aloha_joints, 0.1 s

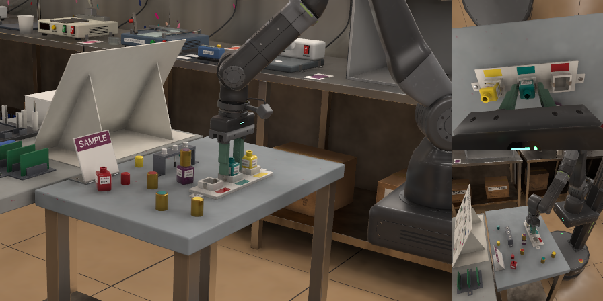R joints -29 39 96 0 44 32, 487 162 838, 0 0 -100, 5 100 0, 41. Torso joints 408. Base. Camera -339 1556 1330, 50 -82 -27, -85 -52 4
[-0.508, 0.683, 1.681, -0.004, 0.774, 0.565, 0.37, 0.408, 0.000, 0.000, 0.000]

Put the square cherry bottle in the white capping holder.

[-0.509, 0.655, 1.673, -0.004, 0.811, 0.391, 0.42, 0.408, 0.000, 0.000, 0.000]
